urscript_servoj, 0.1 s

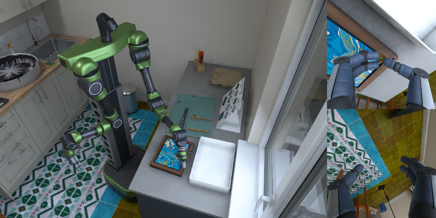R joints 100 -20 125 -20 -95 -100, 44 -496 76, 32 -13 -94, 95 0 32, 84, tips 0 -51 146, 12 50 147, -12 50 147. L joints -24 27 68 13 -57 159, 637 -47 72, -1 0 -100, 75 -66 -1, 6, tips 0 11 128, 12 -12 131, -12 -12 131. Torso joints 679. Base. Camera 1147 -840 1443, -47 57 -67, 79 61 -3
servoj([1.7403, -0.3439, 2.1804, -0.3508, -1.6587, -1.7429]) # right
rq_move(85) # right
set_thumb([0.000, -0.051, 0.146]) # right
set_index([0.012, 0.050, 0.147]) # right
set_middle([-0.012, 0.050, 0.147]) # right
servoj([-0.4151, 0.4763, 1.1793, 0.2299, -0.9990, 2.7782]) # left
rq_move(243) # left
set_thumb([0.000, 0.011, 0.128]) # left
set_index([0.012, -0.012, 0.131]) # left
set_middle([-0.012, -0.012, 0.131]) # left
set_torso([0.679])
set_base([0.000, 0.000, 0.0000])

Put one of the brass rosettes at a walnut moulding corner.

servoj([1.7418, -0.3439, 2.1807, -0.3497, -1.6587, -1.7444]) # right
set_index([0.012, 0.051, 0.147]) # right
servoj([-0.4640, 0.5744, 1.0057, 0.2563, -0.9215, 2.7329]) # left
rq_move(255) # left
set_thumb([0.000, 0.008, 0.126]) # left
set_index([0.012, -0.010, 0.129]) # left
set_middle([-0.012, -0.009, 0.129]) # left
set_base([0.000, 0.000, 0.0001])
